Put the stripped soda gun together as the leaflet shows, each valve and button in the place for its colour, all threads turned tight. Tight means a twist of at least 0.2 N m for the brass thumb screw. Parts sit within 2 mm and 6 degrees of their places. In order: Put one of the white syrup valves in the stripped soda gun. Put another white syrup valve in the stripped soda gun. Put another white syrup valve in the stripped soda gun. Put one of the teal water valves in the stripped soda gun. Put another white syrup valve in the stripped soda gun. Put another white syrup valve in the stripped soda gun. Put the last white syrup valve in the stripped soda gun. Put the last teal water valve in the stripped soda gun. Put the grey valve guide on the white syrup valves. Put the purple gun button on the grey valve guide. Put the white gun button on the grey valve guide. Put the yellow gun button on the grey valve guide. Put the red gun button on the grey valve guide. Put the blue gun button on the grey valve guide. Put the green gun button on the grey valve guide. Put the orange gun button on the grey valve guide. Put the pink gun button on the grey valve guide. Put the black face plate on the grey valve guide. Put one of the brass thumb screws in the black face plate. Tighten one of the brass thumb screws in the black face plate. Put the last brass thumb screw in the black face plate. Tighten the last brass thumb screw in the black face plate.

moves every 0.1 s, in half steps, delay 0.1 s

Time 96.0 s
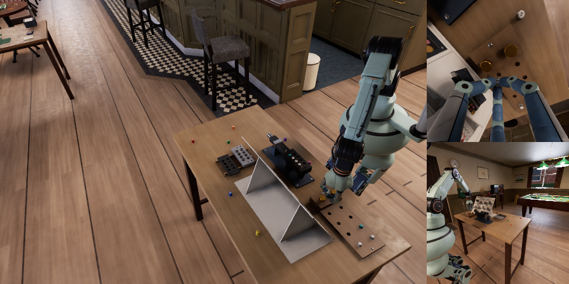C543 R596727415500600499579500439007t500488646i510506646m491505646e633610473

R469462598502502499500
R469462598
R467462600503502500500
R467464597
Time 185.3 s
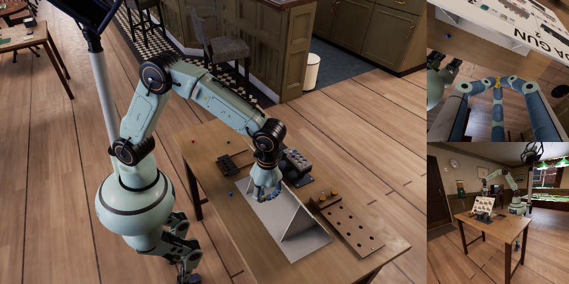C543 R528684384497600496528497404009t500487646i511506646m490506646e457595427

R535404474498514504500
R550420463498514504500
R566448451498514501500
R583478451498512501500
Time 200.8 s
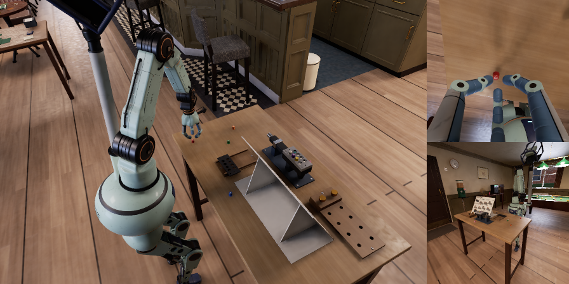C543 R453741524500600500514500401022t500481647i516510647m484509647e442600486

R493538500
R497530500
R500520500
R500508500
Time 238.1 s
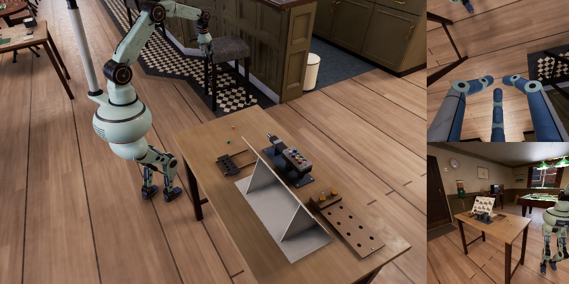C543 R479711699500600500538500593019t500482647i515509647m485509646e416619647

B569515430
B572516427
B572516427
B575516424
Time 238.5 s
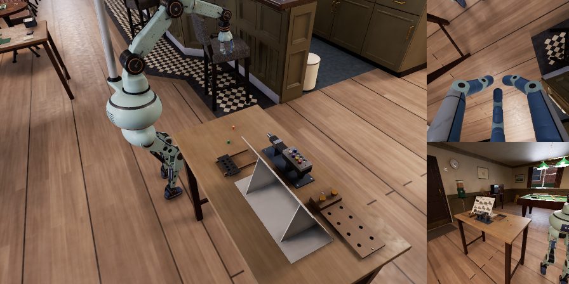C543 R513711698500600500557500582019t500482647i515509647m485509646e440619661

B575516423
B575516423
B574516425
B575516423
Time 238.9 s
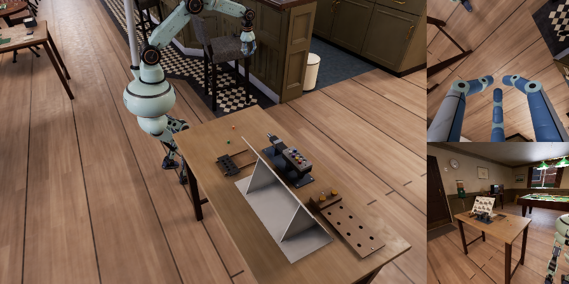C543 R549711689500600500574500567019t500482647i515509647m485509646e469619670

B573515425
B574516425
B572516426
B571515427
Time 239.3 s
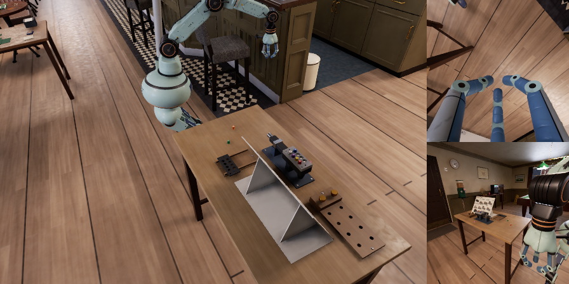C543 R582711673500600500587500549019t500482647i515509647m485509646e499619672

B570515429
B569515430
B567515431
B567515432
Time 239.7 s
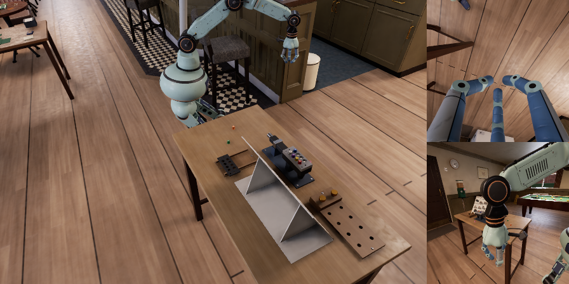C543 R608711650500600500596500529019t500482647i515509647m485509646e527619667

B564515435
B563514435
B561514437
B558513441
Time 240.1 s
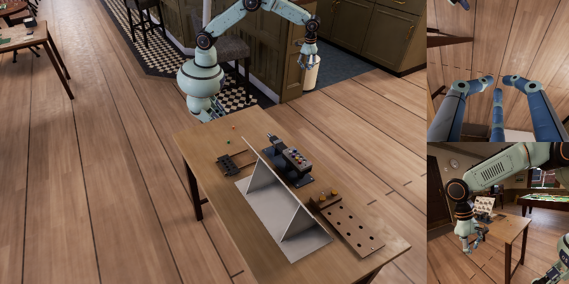C543 R627711626500600500600500510019t500482647i515509647m485509646e551619658

B556513443
B552513446
B548512450
B546511453
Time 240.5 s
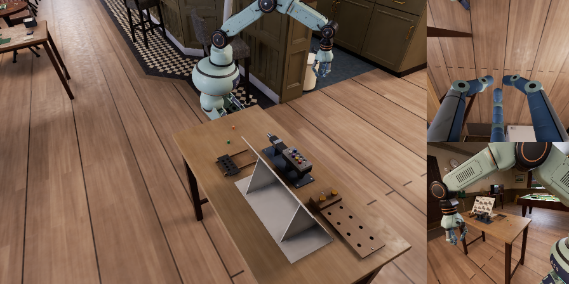C543 R639711603500600500600500493019t500482647i515509647m485509646e570619647

B544510456
B540510460
B537510462
B532509466
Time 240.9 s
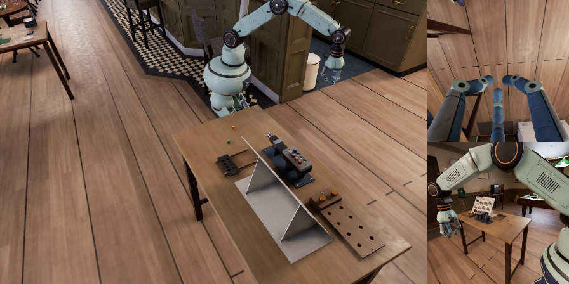C543 R646711584500600500598500481019t500482647i515509647m485509646e583619636

B529507470
B526506474
B522506478
B518505481
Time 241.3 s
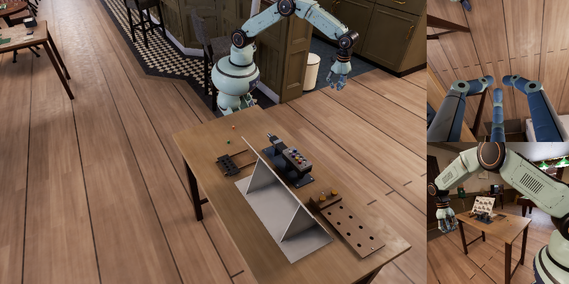C543 R649711571500600500596500473019t500482647i515509647m485509646e590619629

B514504485
B510503489
B506502493
hold
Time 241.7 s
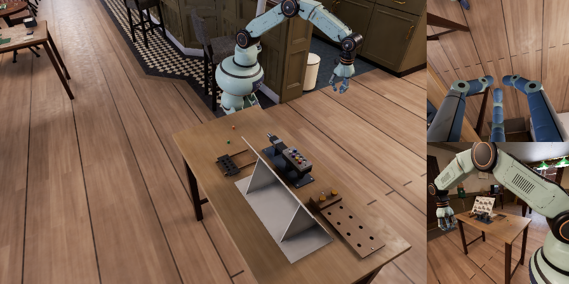C543 R650711566500600500595500470019t500482647i515509647m485509646e593619625

hold
hold
hold
hold
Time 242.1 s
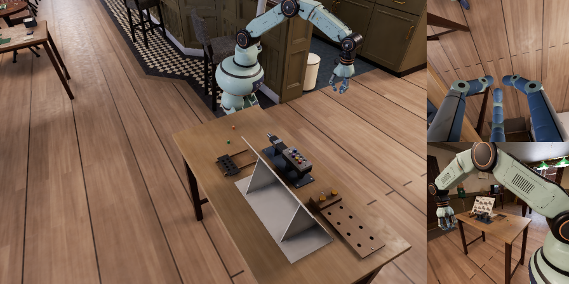C543 R650711566500600500595500470019t500482647i515509647m485509646e593619625

hold
B501501497
B503503492
B505505486
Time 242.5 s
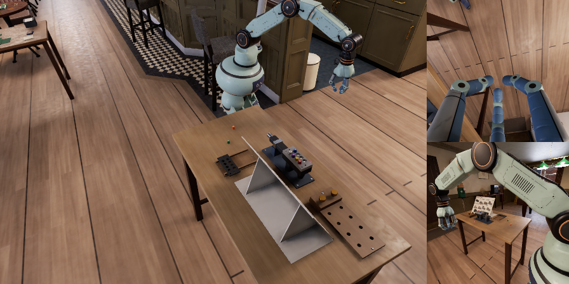C543 R649711565500600500595500469019t500482647i515509647m485509646e593619625

B507508481
B509510476
B512512470
B514514465
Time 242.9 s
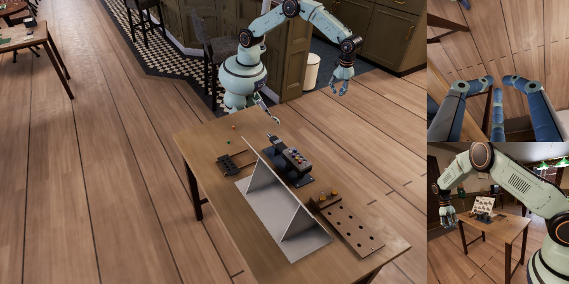C543 R647711559500600500592500462019t500482647i515509647m485509646e595619623

B516516459
B517517454
B519519450
B521521446
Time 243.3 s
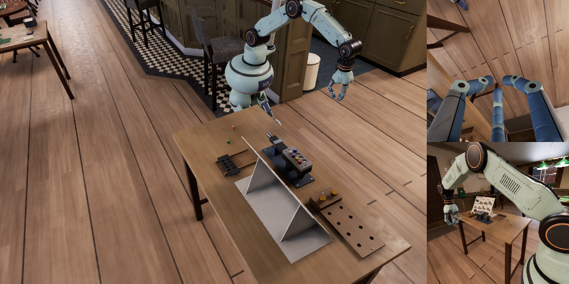C543 R641711547500600500587500450019t500482647i515509647m485509646e598619617

B523522440
B525524436
B527526432
B528526431
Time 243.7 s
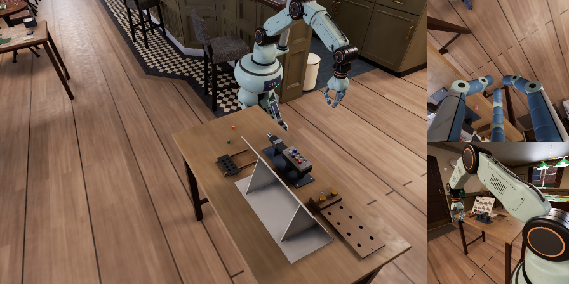C543 R630711532500600500575500434019t500482647i515509647m485509646e601619609

B529527428
B530528424
B531529420
B532530419
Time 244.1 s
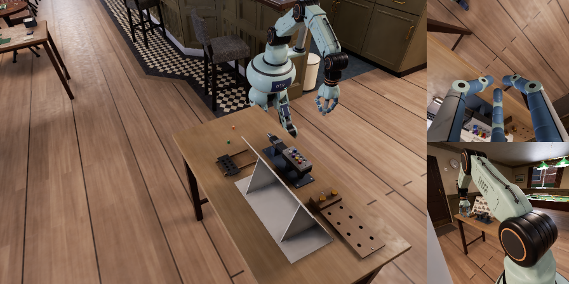C543 R614711518500600500559500419019t500482647i515509647m485509646e603619599

B533531417
B533531417
B534532413
B534531415
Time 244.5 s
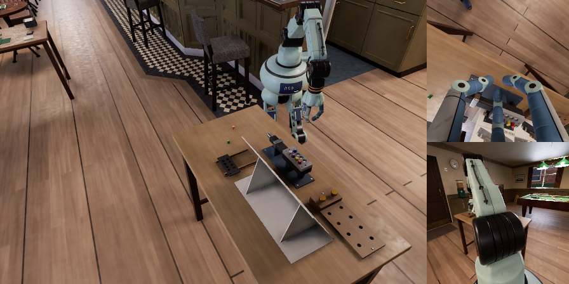C543 R592711507500600500536500407019t500482647i515509647m485509646e602619588

B535532414
B535532413
B534532413
B534532413
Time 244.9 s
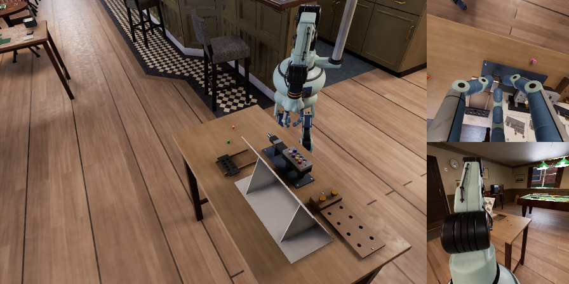C543 R568711501500600500511500401019t500482647i515509647m485509646e598619577

B534531415
B533530417
B532530420
B531530421
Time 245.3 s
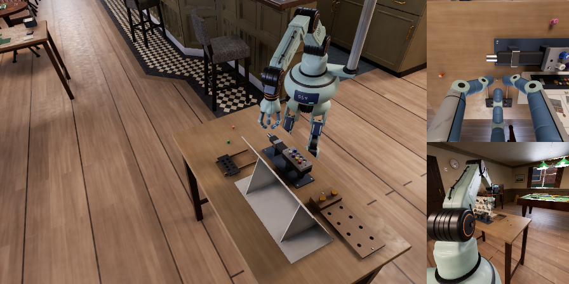C543 R543711502500600500486500401019t500482647i515509647m485509646e592619568

B530528425
B529527427
B527526431
B526525433
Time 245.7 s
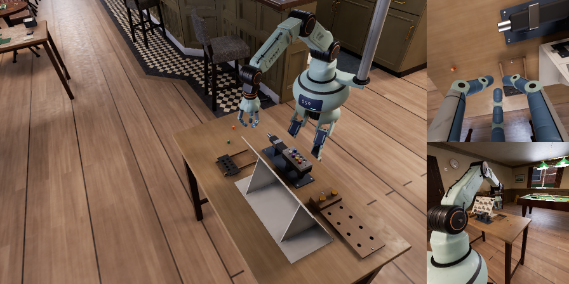C543 R522711508500600500465500406019t500482647i515509647m485509646e585619561

B525524436
B523522441
B521521446
B519519450
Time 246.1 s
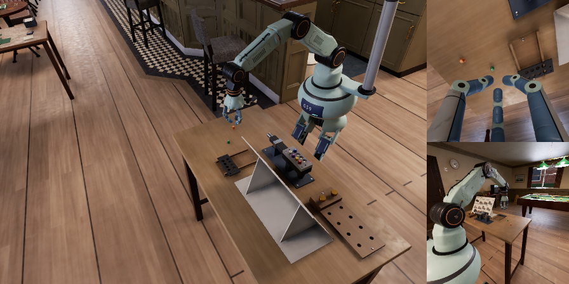C543 R507711516500600500448500414019t500482647i515509647m485509646e578619557

B517517455
B515515460
B513513466
B512512470
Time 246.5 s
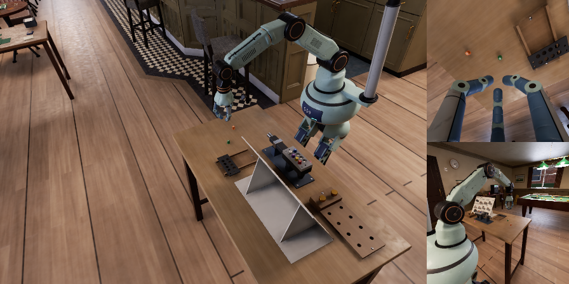C543 R497711523500600500438500422019t500482647i515509647m485509646e573619555

B509510476
B507507482
B505505487
B503503492
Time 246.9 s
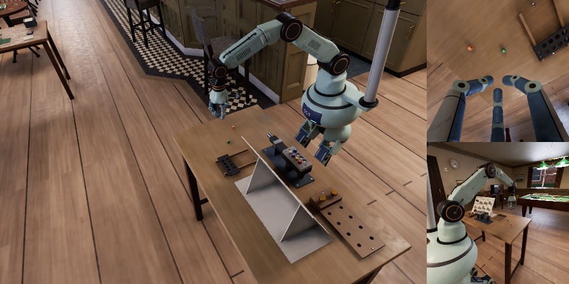C543 R493711527500600500433500425019t500482647i515509647m485509646e570619554

hold
hold
hold
hold
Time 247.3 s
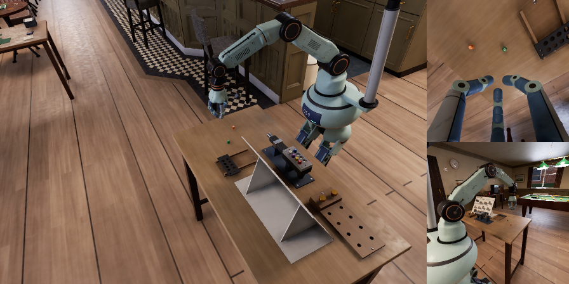C543 R492711527500600500433500426019t500482647i515509647m485509646e570619554

hold
R504512495
R507524492
R513538488500502500500
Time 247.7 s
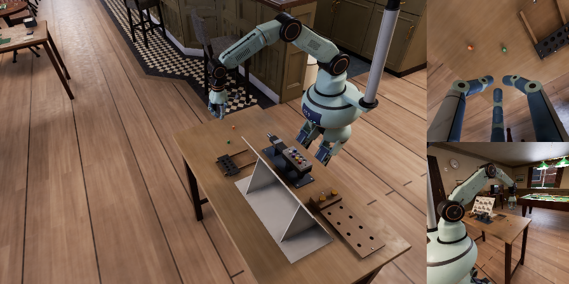C543 R493713526500600500433500426019t500482647i515509647m485509646e570619554

R517550482
R522564479500502500500
R523568478500504500500
R520564480
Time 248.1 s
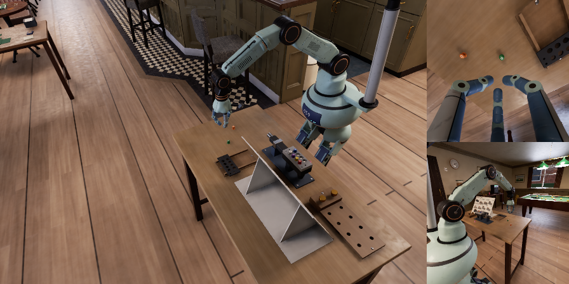C543 R498726522500600501431501427019t500482647i515509647m485509646e569622551

R517554482498502501500
R513546488
R508538491500502500500
R504524495
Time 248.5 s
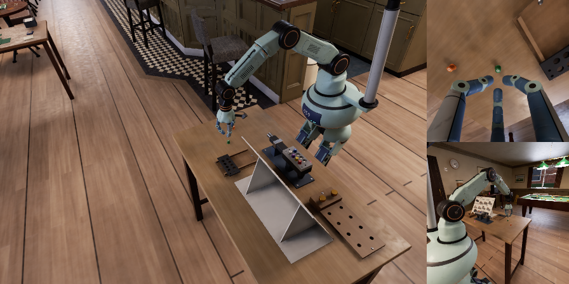C543 R500737519500600500430500428019t500482647i515509647m485509646e567625548

R502516499
hold
R500502500
hold
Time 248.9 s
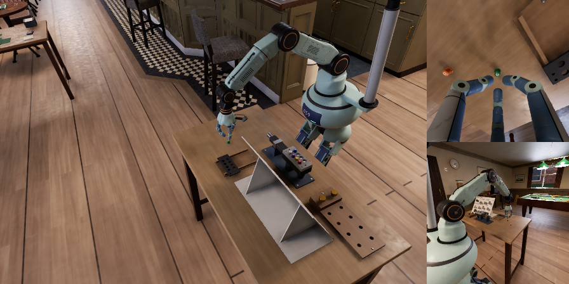C543 R501739519500600500430500428019t500482647i515509647m485509646e567626548

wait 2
R503514500t500498500i502501500m498501500
R503528500
R502536499t500498500
R500534500i501500500
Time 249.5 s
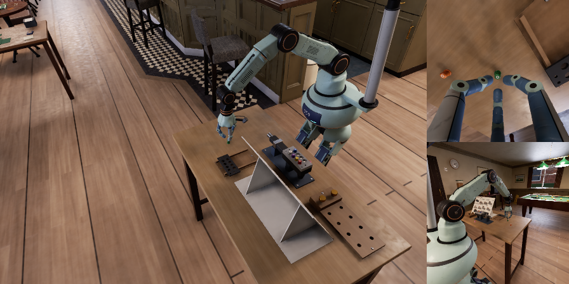C543 R501743519500600500430500428022t500481646i517510647m483510646e565629547

R500528500
R500518500
R502510499
hold
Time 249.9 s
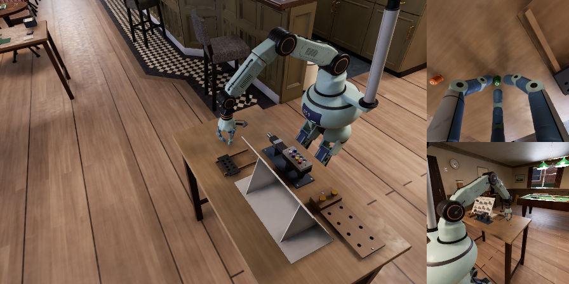C543 R501748519500600500430500428023t500480646i517510647m483510647e564631547

R500500500
hold
Rt500505500i495497500m504498500
hold
Rt500505500i495497500m504498500
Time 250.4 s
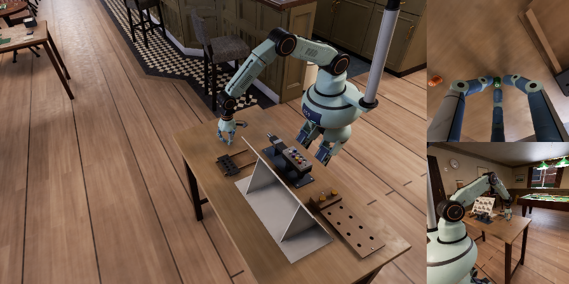C543 R501748519500600500430500428017t500484647i514508647m485509647e564631547

Rt500505500i495497500m504497500
Rt500505500i495497500m504497500
Rt500501500i499499499m502499500
Rt500503498i495497497m504498497
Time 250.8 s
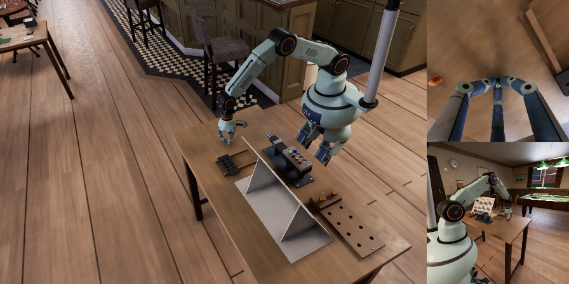C543 R501748519500600500430500428011t500487647i511507648m488507647e564631547

Rt500506496i491494494m509495494
R500498500t500509495i488493493m511494493
R500488500
R502472499m510494495
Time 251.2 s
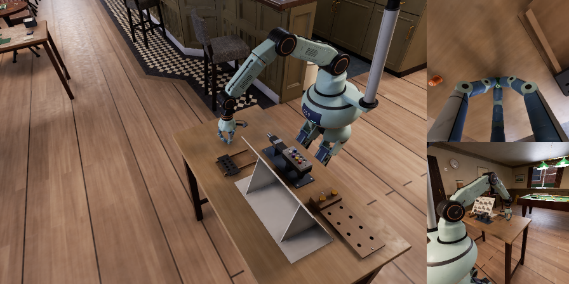C543 R501747519500600500430500428009t500488646i510506647m489506646e564631547

R506456498498500501500
R514442492500500503500
R538444474
R562452456502500503500
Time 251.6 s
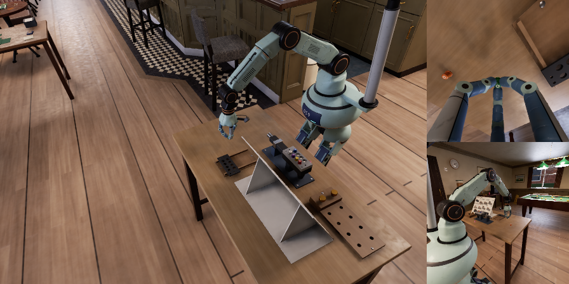C543 R505736516499600500430499428009t500488646i510506647m489506646e570622547

R575464447501500504500
R582468443501500504500
R581470445501500504500
R584468442502500503500
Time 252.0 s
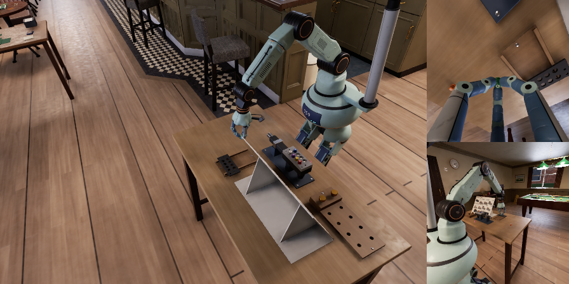C543 R522729505494600501430497428009t500488646i510506646m489506646e582612543

R584470442502500503500
R581472442501500504500
R583470441501500504500
R584470442
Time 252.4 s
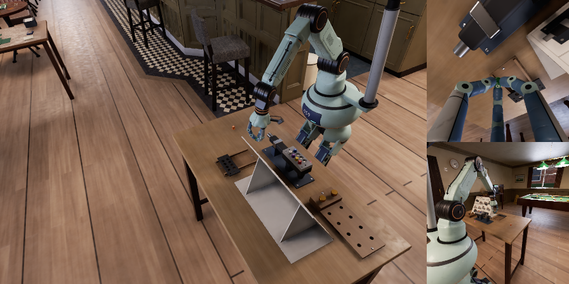C543 R540722492491600502430495428009t500488646i510506646m489506646e594605540

R584470442500500503500
R582470443501500504500
R584470442501500504500
R584470442501500504500
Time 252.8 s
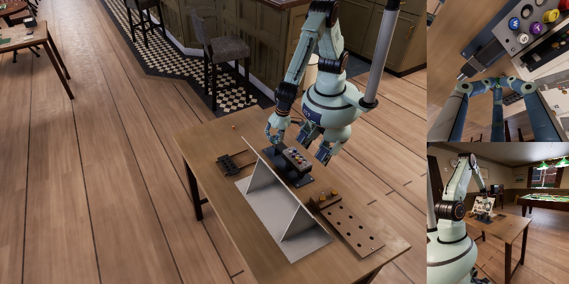C543 R558715480487599503431493428009t500488646i510506646m489506646e604601537

R576472445
R572476449501500502500
R558494457501500502500
R548510464500500503500
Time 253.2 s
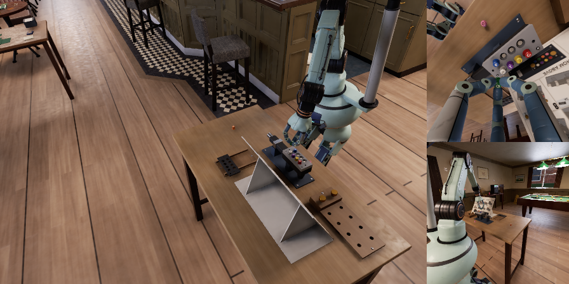C543 R574711469484599504431492428009t500488646i510506646m489506646e610600534

R526526478
R508534491
R499528498500500500500
R497518500
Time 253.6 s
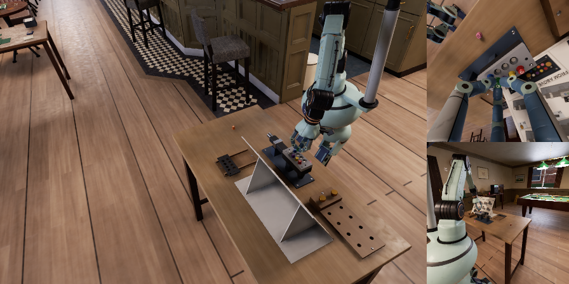C543 R577717466483599504431491428009t500488646i510506646m489506646e611603530

hold
hold
R500500500
hold
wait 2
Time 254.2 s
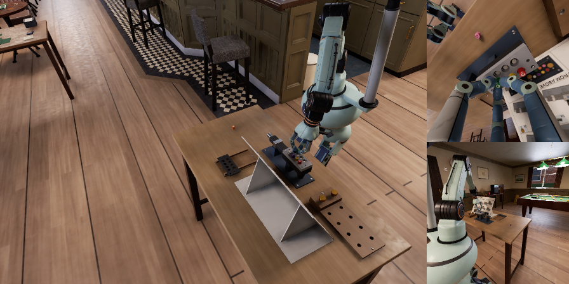C543 R577718466483599504431491428009t500488646i510506646m489506646e611603529

R503506500
R506512501
R506512501
R503508500
hold
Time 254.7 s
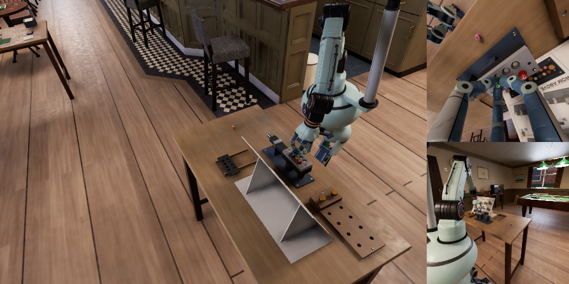C543 R578720466483599504431491428009t500488646i510506646m489506646e610604528

hold
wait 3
R502502499
R502504499
R500506500
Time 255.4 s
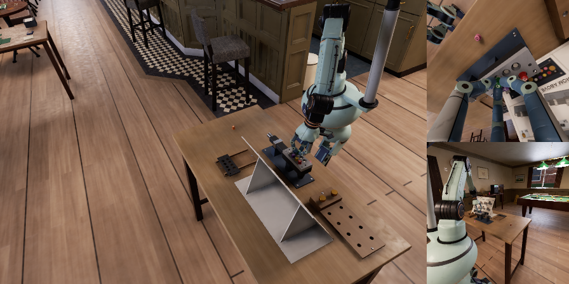C543 R578721466483599504431491428009t500488646i510506646m489506646e610604528

R498508501
R498506501
R500506500
R502504499
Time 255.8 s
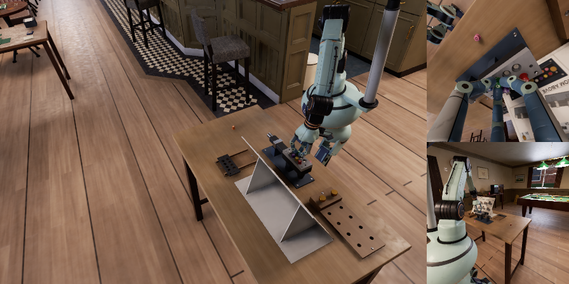C543 R578722466483599504431491428009t500488646i510506646m489506646e610604528

R503502500
R503502500
R502502499
R502502499
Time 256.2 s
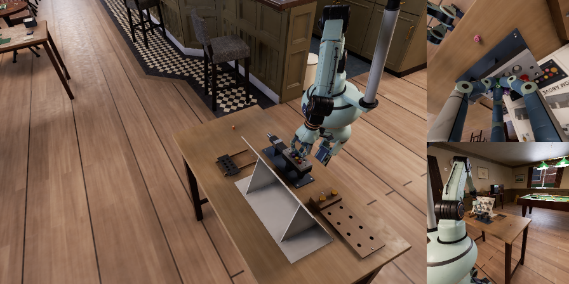C543 R578723466483599504431491428009t500488646i510506646m489506646e610605527

hold
R500502500
hold
R500500500
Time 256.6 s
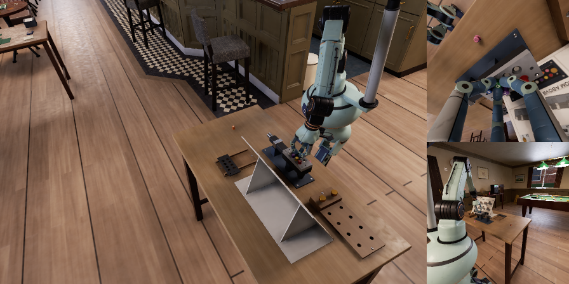C543 R578723466483599504431491428008t500488646i510506646m489506646e610605527

hold
hold
Rt500504498i494497497m505497497
Rt500499500i499500500m501500500
Rt500498500i502501500m498501500
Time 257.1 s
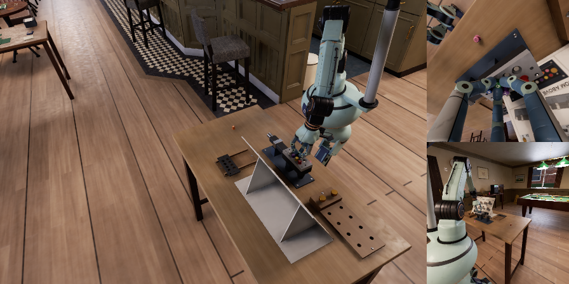C543 R578723466483599504431491428009t500487646i510506647m488507646e610605527

Rt500496500i504502500m497502500
hold
Ri503502500
hold
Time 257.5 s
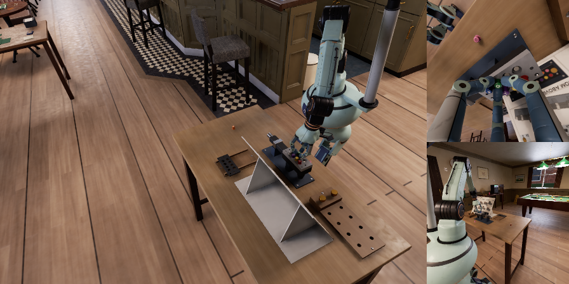C543 R578723466483599504431491428017t500483646i514508647m486508646e610605527

Rt500499500
Rm499500500
hold
hold
